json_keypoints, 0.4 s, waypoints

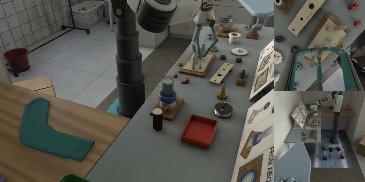R 390 -68 859, 0 0 -100, -100 -2 0, 16, tips 0 -14 199, 13 8 199, -12 8 199. Base. Camera 543 -1124 1377, -34 76 -56, 92 38 -5
{"arm": {"points": [389.6, -68.0, 979.0, 408.0, -67.3, 859.1, 371.6, -68.1, 859.0], "thumb": [0.0, -13.6, 198.7], "index": [13.4, 7.8, 198.8], "middle": [-12.4, 7.8, 198.9]}, "base": [0.0, 0.0, 0.000]}

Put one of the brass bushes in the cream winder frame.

{"arm": {"points": [389.1, -67.7, 965.8, 400.6, -67.0, 845.9, 378.7, -67.5, 845.8], "thumb": [0.0, -3.7, 195.4], "index": [-0.1, 0.4, 193.8], "middle": [0.7, -0.8, 193.8]}}
